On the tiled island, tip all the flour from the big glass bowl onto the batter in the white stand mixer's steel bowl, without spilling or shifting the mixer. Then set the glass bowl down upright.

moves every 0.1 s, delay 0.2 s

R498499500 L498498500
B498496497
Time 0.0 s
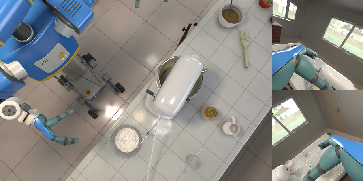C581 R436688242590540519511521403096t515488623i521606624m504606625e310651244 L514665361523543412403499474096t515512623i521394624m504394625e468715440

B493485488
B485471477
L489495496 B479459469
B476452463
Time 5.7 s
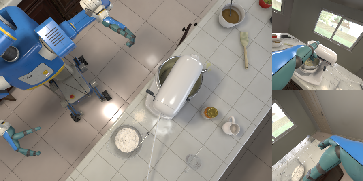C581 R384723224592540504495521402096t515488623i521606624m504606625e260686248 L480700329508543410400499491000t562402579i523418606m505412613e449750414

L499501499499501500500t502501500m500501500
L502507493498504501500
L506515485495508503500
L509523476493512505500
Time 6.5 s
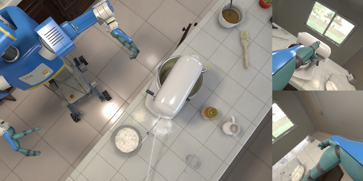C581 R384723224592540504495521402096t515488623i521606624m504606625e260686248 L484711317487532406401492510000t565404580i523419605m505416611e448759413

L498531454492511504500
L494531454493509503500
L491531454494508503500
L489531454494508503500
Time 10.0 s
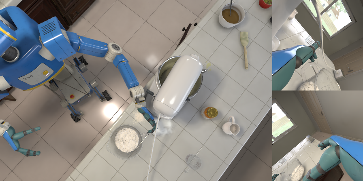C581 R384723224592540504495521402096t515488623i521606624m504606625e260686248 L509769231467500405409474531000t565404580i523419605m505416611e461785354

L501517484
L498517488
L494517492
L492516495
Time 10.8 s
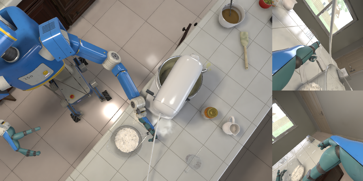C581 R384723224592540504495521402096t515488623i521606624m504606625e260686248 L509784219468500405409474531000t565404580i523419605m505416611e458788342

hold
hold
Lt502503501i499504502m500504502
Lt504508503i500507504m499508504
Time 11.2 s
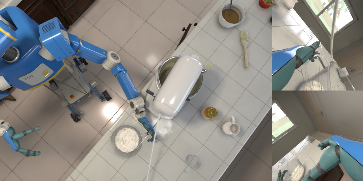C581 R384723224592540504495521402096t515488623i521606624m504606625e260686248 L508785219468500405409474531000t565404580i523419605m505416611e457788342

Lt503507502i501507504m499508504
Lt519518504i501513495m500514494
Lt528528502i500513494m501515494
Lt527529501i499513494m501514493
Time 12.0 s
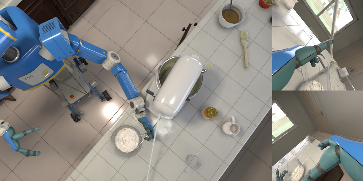C581 R384723224592540504495521402096t515488623i521606624m504606625e260686248 L508785219468500405409474531000t598442583i523442600m505441605e457788342

Lt509525493i498508490m500509489
Lt507526491i497506490m500508489
Lt500512500i500506490m500506489
Lt493510507i500505490m501505489
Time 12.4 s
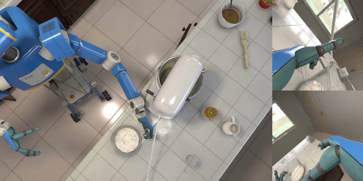C581 R384723224592540504495521402096t515488623i521606624m504606625e260686248 L508785219468500405409474531002t611470577i521454588m505454592e457788342

Lt497508503i501504490m500504489
Lt499507500i500503490m500503489
Lt499504501i500502490m500502489
Li500501490m500501489
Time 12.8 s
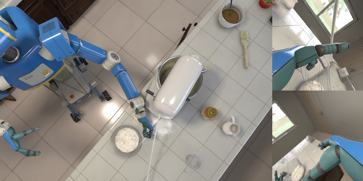C581 R384723224592540504495521402096t515488623i521606624m504606625e260686248 L508785219468500405409474531010t608485579i521459575m505460578e457788342

Li500500491m500500491
Lt498501503i499500491m500499494
Li499499492
Lt495503506i500497495
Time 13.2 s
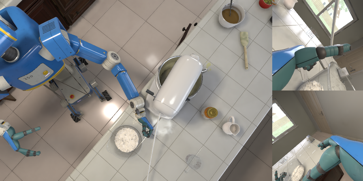C581 R384723224592540504495521402096t515488623i521606624m504606625e260686248 L508785219468500405409474531011t606487581i520461564m505461565e457788342

Lt491505510i501495500
Lt489505512i501494504
Lt488505512i501496505
Lt487505511i501498507
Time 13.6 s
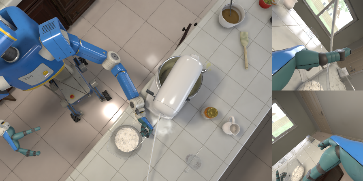C581 R384723224592540504495521402096t515488623i521606624m504606625e260686248 L508785219468500405409474531017t600490589i520458559m505460564e457788342

L500498500499500501500t487504511i501500508m501500500
L500497500498499505500t486504510i501500508m501500499
L501495499497498509500t486503510i501502506m501500498
L502493499495497512500t484503509i500502500m500500497
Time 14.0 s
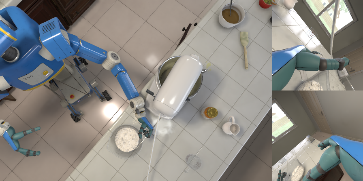C581 R384723224592540504495521402096t515488623i521606624m504606625e260686248 L508785219468499405409473531023t584497603i521457566m506459565e457788342

L502492498494496514500t483503508i499502493m500501497
L502492498494495514500t483502507i498500491m499502497
L503491499494494514500t485500506
L503490500493493514500t487498506i500498496m498503500
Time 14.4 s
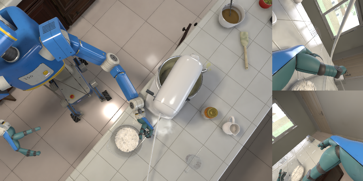C581 R384723224592540504495521402096t515488623i521606624m504606625e260686248 L510783218474486404414459530027t566502613i521460567m506459563e455790340

L502489500493492513500t489498504i501498498m499502501
L502488500494492512500
L502486501495493511500t489500503m502498500
L501483501495495509500t485501503m503497499
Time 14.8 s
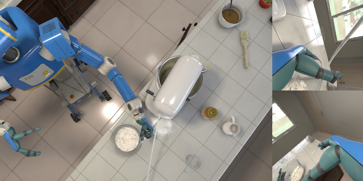C581 R384724224592540504495521402096t515488623i521606624m504606625e260686248 L512780218488473404420446525025t551502619i519462564m504461564e449795336

L500482501496496508500t483501503m503496497
L500479501497497507500t484499502m503498496
L500478500497498507500t485498502m502501495
L499480500498499506500t486497502m501504494
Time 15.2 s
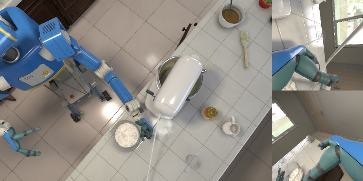C581 R384724224592540504495521402096t515488623i521606624m504606625e260686248 L513775218497467406423440523028t539503622i517463563m506457565e444798331

L498485501500499507500t488497502m499506495
Lt490496502m497507496
L499494501500500506500t491495502m497507496
L499496501
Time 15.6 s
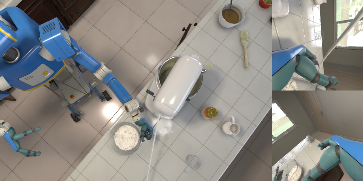C581 R384724224592540504495521402096t515488623i521606624m504606625e260686248 L514769218500464407426438524027t535504622i516464563m506459564e442798328

hold
L498496501501500505500
L498495501
hold
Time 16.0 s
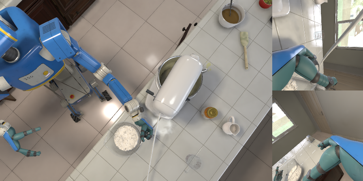C581 R384724224592540504495521402096t515488623i521606624m504606625e260686248 L514770218501464407426437524025t535504622i516464563m503463565e442798327

hold
hold
hold
hold
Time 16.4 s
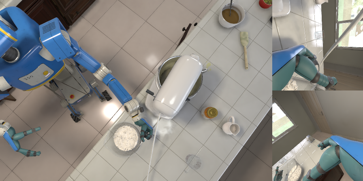C581 R384724224592540504495521402096t515488623i521606624m504606625e259686248 L514769218501464407427436523025t535504622i516464563m503463565e442798327

hold
hold
hold
hold
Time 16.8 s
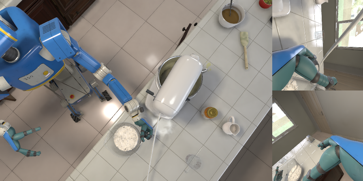C581 R384724224592540504495521402096t515488623i521606624m504606625e259686248 L514769218501464407427436523025t535504622i516464563m503463565e442798327

hold
hold
hold
hold
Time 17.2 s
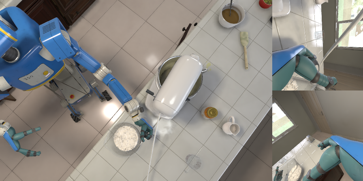C581 R384724224592540504495521402096t515488623i521606624m504606625e260686248 L514769218501464407427436523025t535504622i516464563m503463565e442798327

hold
hold
hold
hold
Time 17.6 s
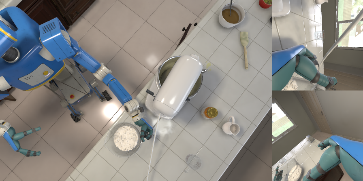C581 R384724224592540504495521402096t515488623i521606624m504606625e260686248 L514769218501464407427436523025t535504622i516464563m503463565e442798327

hold
hold
hold
hold
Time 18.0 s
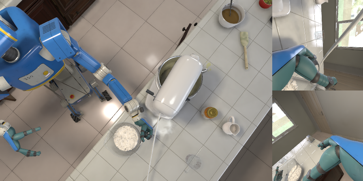C581 R384724224592540504495521402096t515488623i521606624m504606625e260686248 L514769218501464407427436523025t535504622i516464563m503463565e442798327

hold
hold
hold
hold
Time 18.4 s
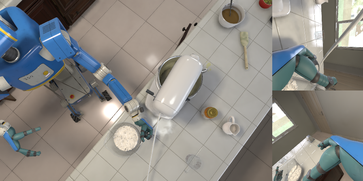C581 R384724224592540504495521402096t515488623i521606624m504606625e260686248 L514769218501464407427436523025t534504622i516464563m503463565e442798327

hold
hold
hold
hold
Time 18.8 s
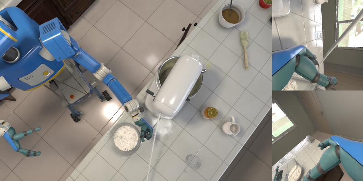C581 R384724224592540504495521402096t515488623i521606624m504606625e260686248 L514769218501464407427436523025t534504622i516464563m503463565e442798327

hold
hold
hold
hold
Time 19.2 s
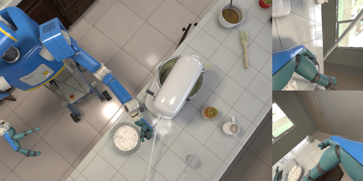C581 R384724224592540504495521402096t515488623i521606624m504606625e260686248 L514769218501464407427436523025t534504622i516464563m503463565e442798327

hold
hold
hold
hold
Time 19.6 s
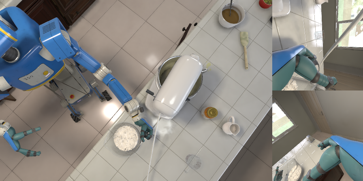C581 R384724224592540504495521402096t515488623i521606624m504606625e260686248 L514769218501464407427436523025t534504622i516464563m503463565e442798327

hold
hold
hold
hold
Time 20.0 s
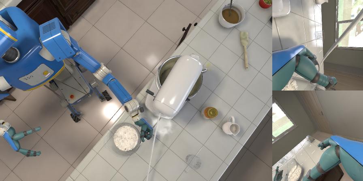C581 R384724224592540504495521402096t515488623i521606624m504606625e260686248 L514769218501464407427436523025t534504622i516464563m503463565e442798327

hold
hold
hold
hold
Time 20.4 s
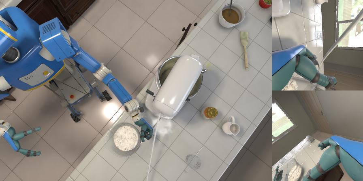C581 R384724224592540504495521402096t515488623i521606624m504606625e260686248 L514769218501464407427436523025t534504622i516464563m503463565e442798327

hold
hold
hold
hold
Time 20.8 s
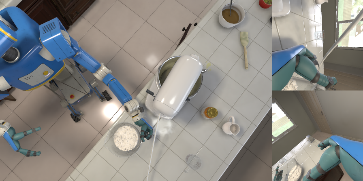C581 R384724224592540504495521402096t515488623i521606624m504606625e260686248 L514769218501464407427436523025t534504622i516464563m503463565e442798327

hold
hold
hold
hold
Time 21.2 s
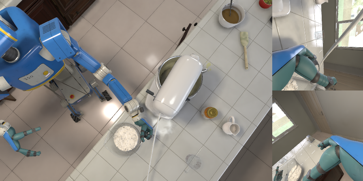C581 R384724224592540504495521402096t515488623i521606624m504606625e260686248 L514770218501464407427436523025t534504622i516464563m503463565e442798327

hold
hold
L495489511501499504500
L491484522501497504500
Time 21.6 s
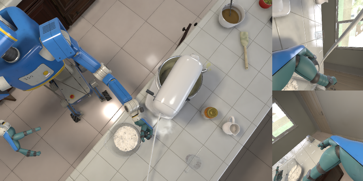C581 R384724224592540504495521402096t515488623i521606624m504606625e260686248 L514770218501464407427436523025t534503622i516464563m503463565e442798327

L486484537500495504500
L482487548500494504500e480520525
L482489553500494504500e479520530
L484488554500494504500e479517528
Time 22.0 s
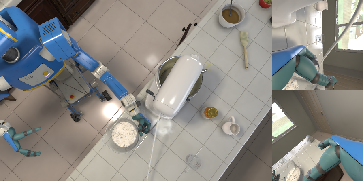C581 R384724224592540504495521402096t515488623i521606624m504606625e260686248 L510766229507465407426436519024t534503623i516465563m503463565e437802331

L486488554501495504500e481515528
L489486553501496504500e486512528
L492483554500496504500
L495480554500496504500
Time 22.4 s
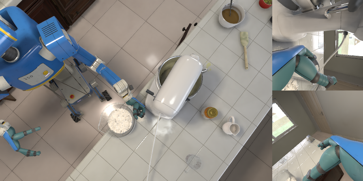C581 R384724224592540504495521402096t515488623i521606624m504606625e260686248 L505763251515466407425435512024t534503622i516465563m503463565e429810344

L498477553500497503500
L502475551500498503500e508497533
L507473550500498504500e513493533
L510471548500498504500e515491529
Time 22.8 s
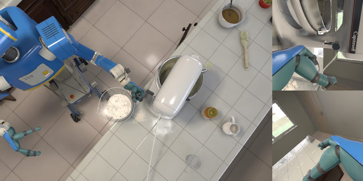C581 R384723224592540504495521402096t515488623i521606624m504606625e260686248 L504756274520466408424436508024t534503622i516464563m503463565e426812356

L514470547e518489526
L516470545500498504500e519488524
L519470544e520486522
L522470543500498505500e521484520
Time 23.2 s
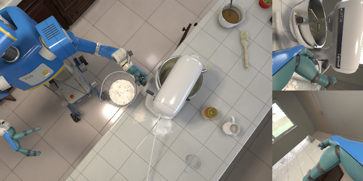C581 R384724224592540504495521402096t515488623i521606624m504606625e260686248 L510745294522466409424436506025t534503622i516464563m503463565e432807370

L526470541499497505500e522483517
L527471539499497505500e522482515
L529472538500496505500e522480514
L530472537500496505500e521479512
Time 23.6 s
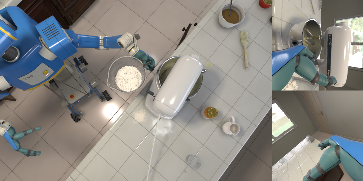C581 R384724224592540504495521402096t515488623i521606624m504606625e260686248 L521734312526466410424435503024t534503623i516465563m503463565e440800378

L531473537500496504500e520477512
L531473537500495503500e518477510
L531474537501495503500e517476509
L531475536501495502500e516475509
